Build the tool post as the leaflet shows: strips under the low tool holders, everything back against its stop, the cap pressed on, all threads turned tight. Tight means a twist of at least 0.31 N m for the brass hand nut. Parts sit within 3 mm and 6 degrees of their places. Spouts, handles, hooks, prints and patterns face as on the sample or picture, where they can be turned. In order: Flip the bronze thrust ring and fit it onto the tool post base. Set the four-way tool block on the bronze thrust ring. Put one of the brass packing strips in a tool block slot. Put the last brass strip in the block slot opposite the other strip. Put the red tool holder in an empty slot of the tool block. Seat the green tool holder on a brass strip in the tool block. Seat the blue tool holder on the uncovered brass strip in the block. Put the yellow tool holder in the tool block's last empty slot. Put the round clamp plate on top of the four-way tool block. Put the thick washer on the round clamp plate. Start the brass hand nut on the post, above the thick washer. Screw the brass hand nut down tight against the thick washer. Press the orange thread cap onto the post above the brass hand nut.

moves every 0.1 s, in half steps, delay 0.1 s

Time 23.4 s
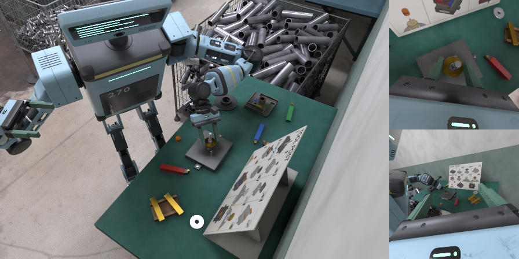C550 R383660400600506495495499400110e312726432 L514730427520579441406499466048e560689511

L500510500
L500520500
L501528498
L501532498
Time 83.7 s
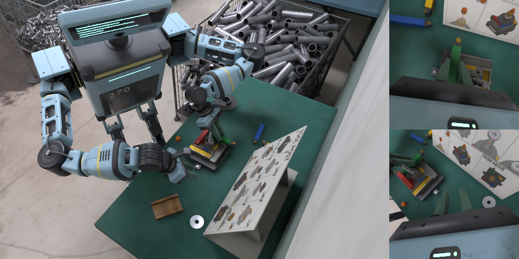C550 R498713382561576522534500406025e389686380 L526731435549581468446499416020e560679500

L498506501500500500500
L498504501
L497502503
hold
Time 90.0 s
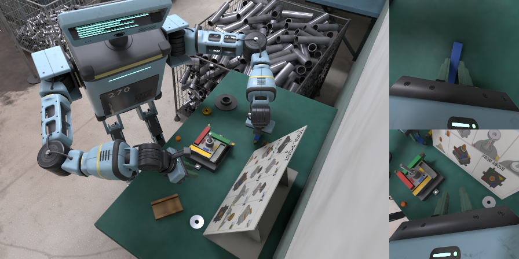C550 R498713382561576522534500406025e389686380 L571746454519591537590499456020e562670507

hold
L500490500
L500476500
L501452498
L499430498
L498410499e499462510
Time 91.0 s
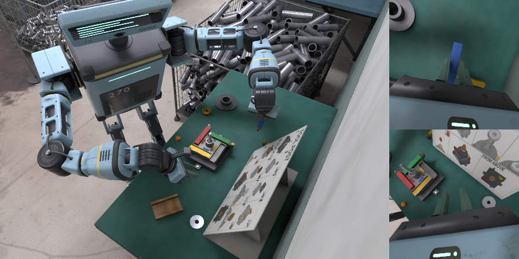C550 R498713382561576522534500406025e389686380 L571720454519591537589499455020e561660511

L462436480502528501500e488448492
L447464474500538500500e488460484
L436484470500546500500e489472480
L432496469500548500500e491482476
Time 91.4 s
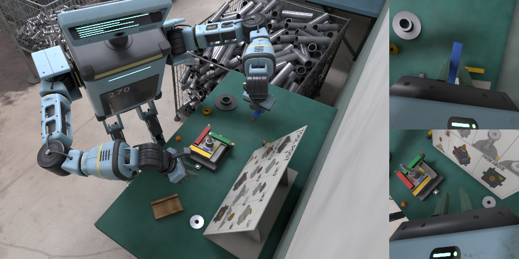C550 R498713382561576522534500406025e389686380 L563706450526591532578499438020e559650509

L431496466500550500500e490484472
L431498464500550500500
L429498464500550500500
L429500466500550500500
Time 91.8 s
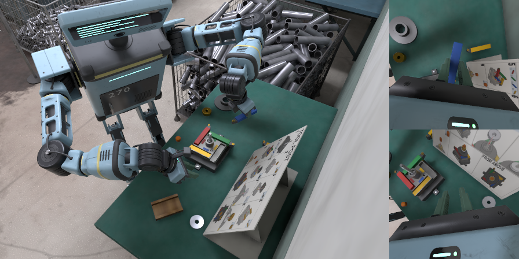C550 R498713382561576522534500406025e389685380 L548705443537591520550499413020e557647503

L429498466500550500500
L429498466500550500500e484486464
L427498465500550500500e482484463
L427498465500550500500e480484463
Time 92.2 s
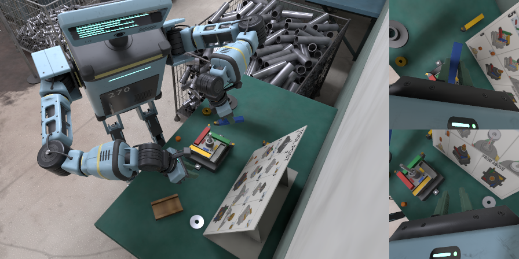C550 R498713382561576522534500406025e389686380 L532705436542590505514499401020e554644495

L427498465500552500500
L427498465500552500500
L427502465500548500500
L434516469499544502500
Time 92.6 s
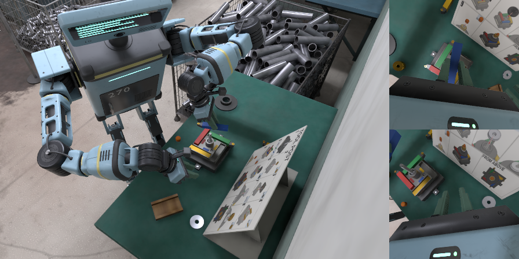C550 R498713382561576522534500406025e389686380 L518705429542590491479500402020e549642486

L443534474499538502500
L462562482500526500500
L476582489500516500500
L489584495500508500500
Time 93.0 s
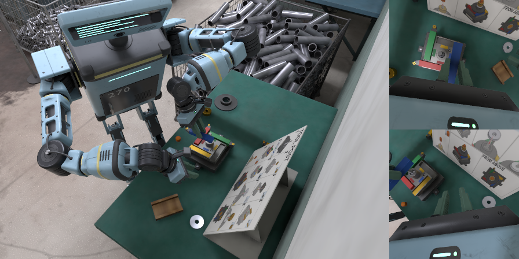C550 R498713382561576522534500406025e389686380 L504713423537590478449499414020e546646478

L496572499
L499550502
L499528502
L500510500
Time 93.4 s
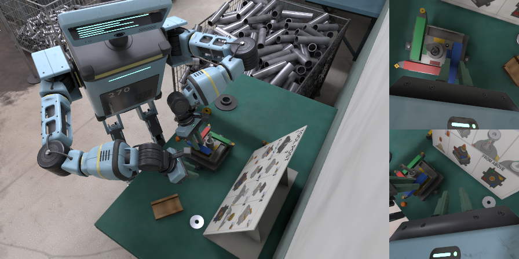C550 R498713382561576522534500406025e389686380 L502729422536590476446500416020e546655473

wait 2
L499498502
L500500500
hold
L498502499
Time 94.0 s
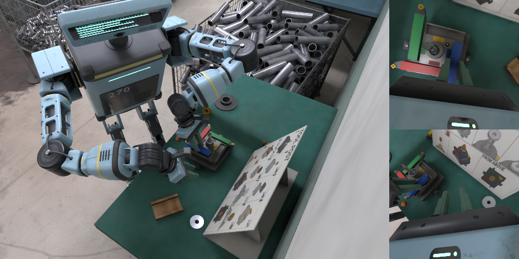C550 R498713382561576522534500406025e389686380 L502731422536590476446499416020e546657473

L498504499
L500506500
L502506501
L499500502
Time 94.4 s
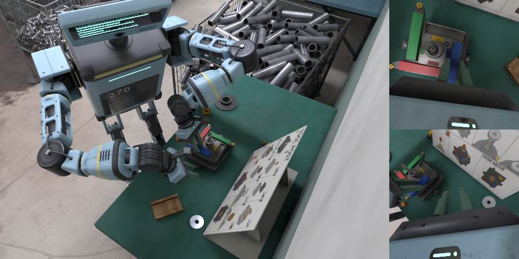C550 R498713382561576522534500406025e389686380 L502732422535590476446499416020e545657472

hold
hold
hold
hold
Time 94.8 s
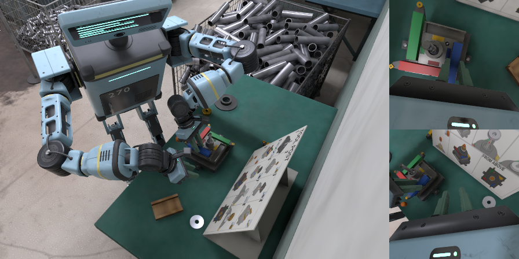C550 R498713382561576522534500406025e389686380 L502732422536590477446499416020e545658472

hold
L498500499
L500502500
L502502499
L502502499
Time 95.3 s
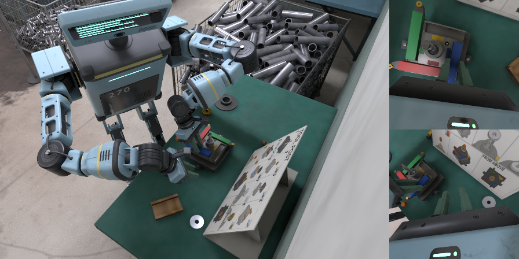C550 R498713382561576522534500406025e389686380 L502733422536590476446499416020e545658472

hold
L500500500
L500500500500500500510
L500500500500500500505
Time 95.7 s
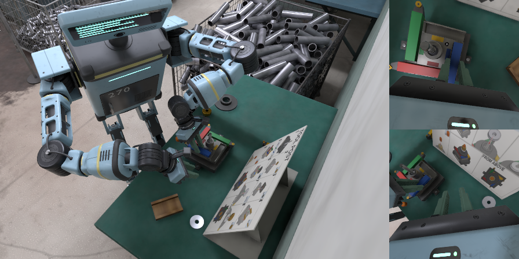C550 R498713382561576522534500406025e389686380 L503733421536590476446499416020e546658472

hold
hold
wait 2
L500492500
L500482500
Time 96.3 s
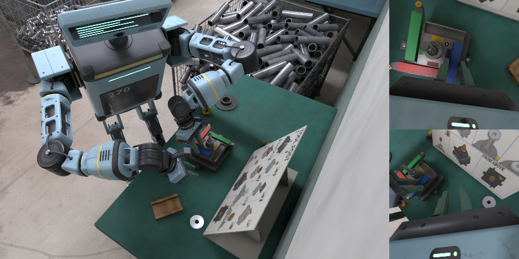C550 R498713382561576522534500406025e389686380 L503733421536590476446499416025e546658472

L500466500
L500450500
L500434500
Re500500500 L500426500e499454518
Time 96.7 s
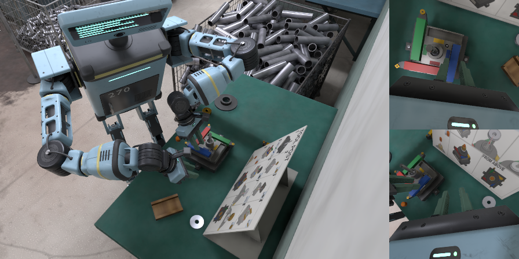C550 R498713382561576522534500406025e389686380 L502726421536590476446499416025e546655474

L500430500
L500442500
L500462500
L501476498
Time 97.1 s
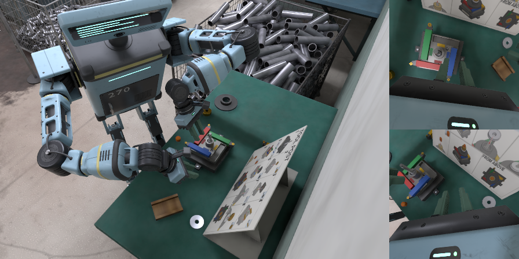C550 R497713382561576522534500406025e389686380 L502711422536590476446499416025e546646477

hold
L500496500
hold
hold
hold
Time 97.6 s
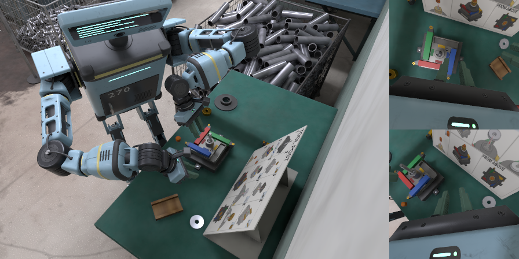C550 R498713382561576522534500406025e389686380 L503708422536590476446500416025e545645478

B498503505
B495509513
B491515522
L505500506498500501500 B488521530
B485526538
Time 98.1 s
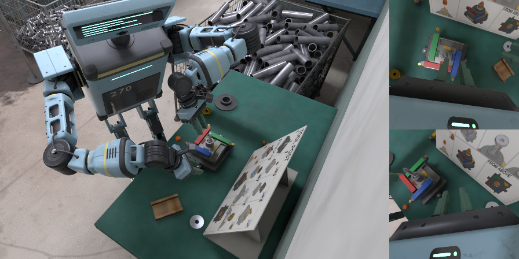C550 R504713388561576525538500407025e395686383 L507708428537590478449500414025e548645486

B483529544
L500500500 B481531547
B480533550
B479534551
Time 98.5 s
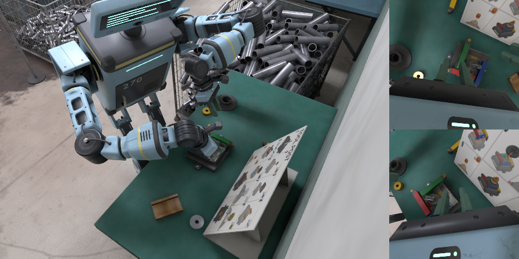C550 R525713413557576532549500413025e418686393 L523708453539590482460499408025e557645516

B479534550
B481532547
B483528543
B485524537
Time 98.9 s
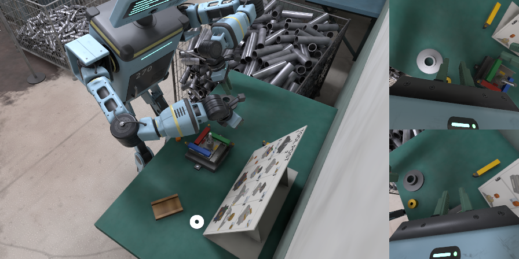C550 R545713446551576540562500421025e443686410 L538708485541590488475498403025e561645552

B488520530
B491515522
B495509513
hold
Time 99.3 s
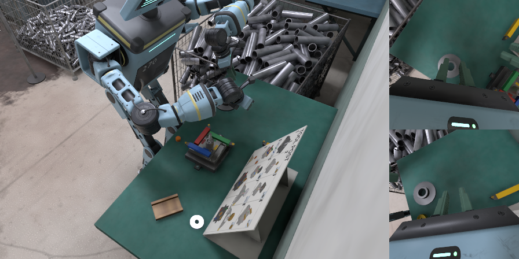C550 R555713468547576545569500428025e457686422 L544708506542590492484498401025e561645575

hold
hold
hold
hold
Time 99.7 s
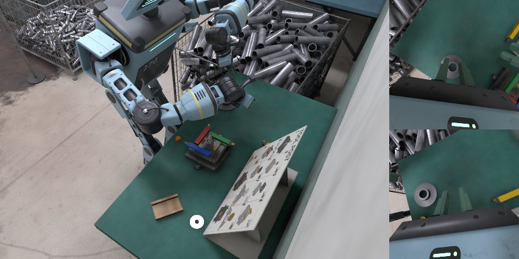C550 R556713468547576545569500428025e458686423 L544708506542590492485499401025e561645576

R503502497500504500507 L503500503500504500500
R507504490500508500500 L508502502501510498500
R515508484502516499500 L513504504499518496500
R522510477503524497500 L519504508499524496500
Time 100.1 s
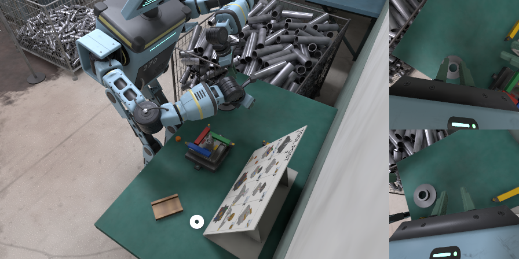C550 R557713468548576544567500426032e458686423 L545708507542590491481499402025e561645578

R528514469501532496500 L526504512497532495500
R534514464501536496500 L529506513498540493500
R535516461503538497500 L531506514498542493500
R535516461504540495500 L531506514496542493500
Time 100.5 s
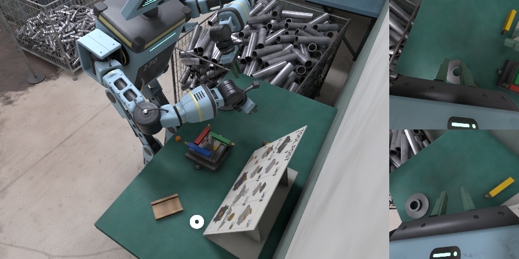C550 R563716461559574533549500413032e457687423 L550709509543588480459499409025e563648588

R534516458502540494500 L529506513495542494500e498518577
R534516458500540494500 L529506513495542494500e494520575
R534516458500540494500 L529504513494542494500e490524574
R534516458502540494500 L529504515494542494500e486524573
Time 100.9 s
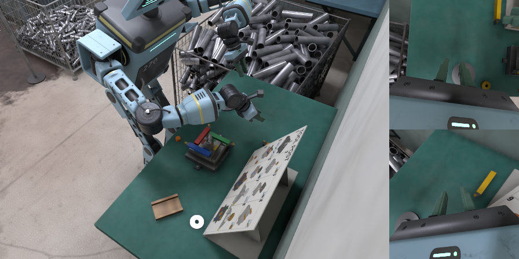C550 R570720452569571515521500402032e458688424 L557711512538585464432499427025e563653604

R532516457501540496500 L529506515494542494500
R531518459499540496500 L529508515493542496500
R532516457499540496500 L529506515493542496500
R532516457499540496500 L527504514493540496500
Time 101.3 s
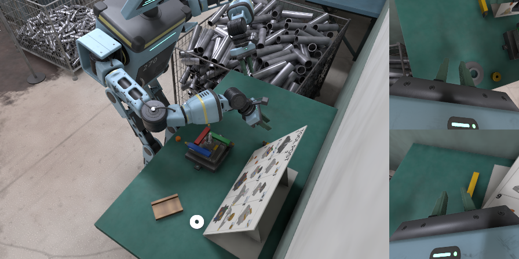C550 R577723443573569494492501400032e462689428 L563712515527582449413499452025e559659619

R530516457498538493500 L525506514492540498500
R529516459498538493500 L525506514492542498500
R526514462497536495500 L523504513494536498500
R522512469499530498500 L519504512494530498500
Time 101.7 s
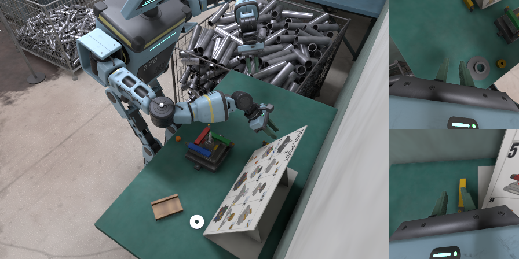C550 R584727433570566473463501407032e469691436 L569713518512578439402499480025e556663629

R515518477499522498500 L512502508496522499500
R509524484499516498500 L507500504498512499500
R504526493 L502500501498506499500
R501522498
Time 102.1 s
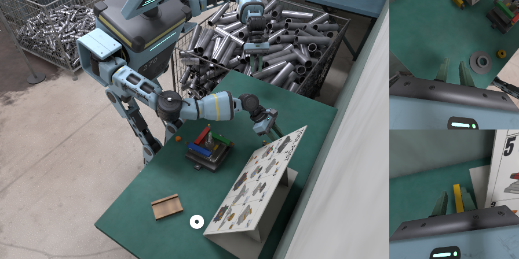C550 R587730429566564461448501414032e475692444 L572713520502576435400499496025e554665631

R500514500
L500500500
hold
hold
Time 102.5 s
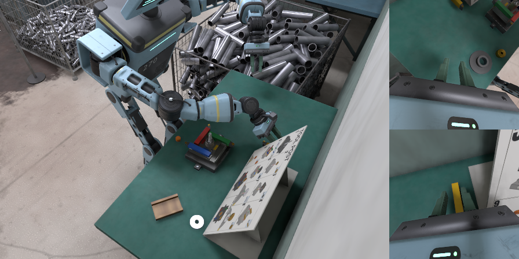C550 R587734428565564460446501416032e475693445 L572713520501576435400500498025e554665631

hold
hold
R499500498
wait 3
R500508500
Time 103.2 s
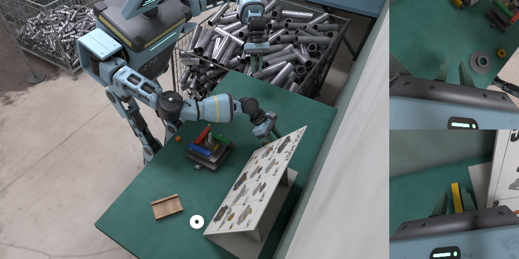C550 R587734428565564460446501416032e475693445 L572713520501576435400500498025e554665631

R501516498
R501528498
R501536498
R500532500
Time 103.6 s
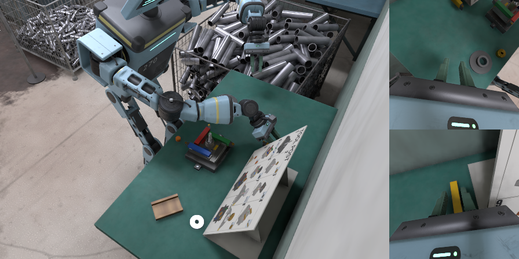C550 R587739427565564460446501416032e475695446 L572713520501576435400500498025e554665631

R500522500
L498500499
R500504500
hold
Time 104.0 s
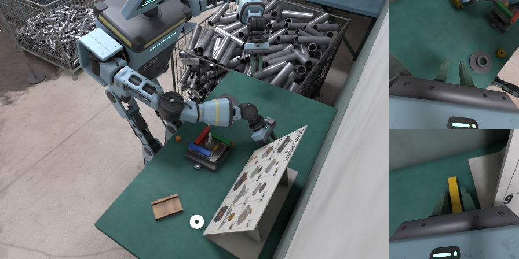C550 R587743427565564460446501416032e475697447 L572713520501576435400500498025e554665631

R500500500500500500468
hold
hold
hold
hold
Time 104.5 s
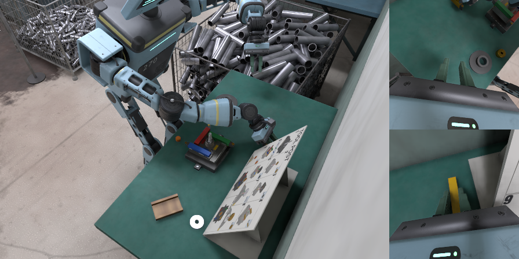C550 R587743427565564460446501416020e475697447 L572713520501576435400500498025e554665631

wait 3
R500490500
R498478499
R500452500 L500500500
R502430501 L500500500
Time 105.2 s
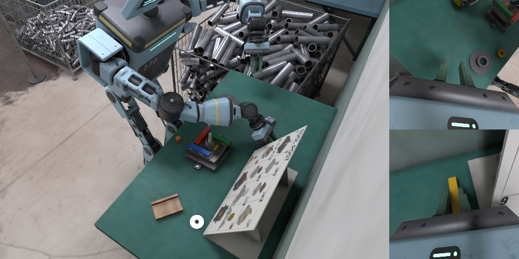C550 R587740427565564460446501416020e475696446 L572713520501576435400500498025e554665631

R501408502
R500398500498502499500
R500392500
R500394500
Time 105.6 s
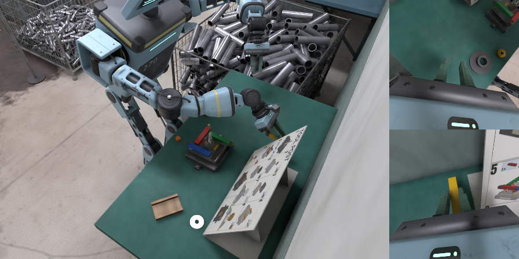C550 R587720427565564459446501416020e475688443 L572714520501576435400500498025e554665631

R494396500500496500500
R488402498500490500500
R476420495500482500500
R464444493500474500500
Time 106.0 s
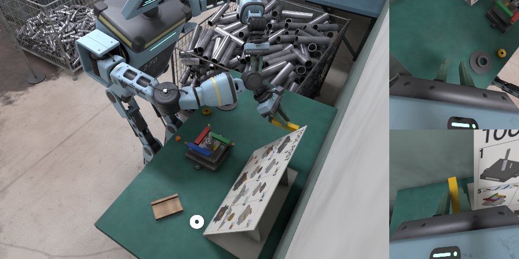C550 R586699427567564463451501413020e474678439 L572714520501576435400500498025e554665631

R450470491500466500500e439500431
R442486493500458500500e426508427
R436496491500454500500e422514432
R435496493501454498500e423516443
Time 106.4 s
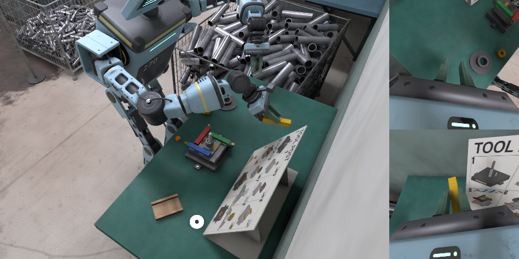C550 R574693426574564482476500403020e462677425 L572714520501576435400500498025e554666631

R433500492500452500500
R433500492500452500500
R431502492500454500500
R431502492500454500500
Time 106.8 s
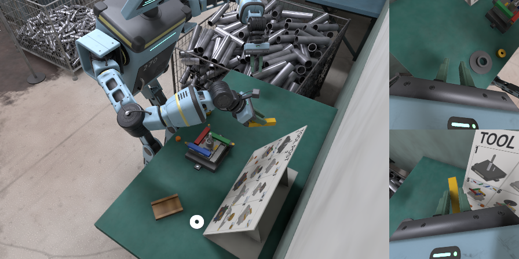C550 R560693424576564508511500401020e446680415 L572714520501576435400500498025e554665631

R431500492500452500500
R430498491502452501500
R430498491502454499500
R428500490501454498500
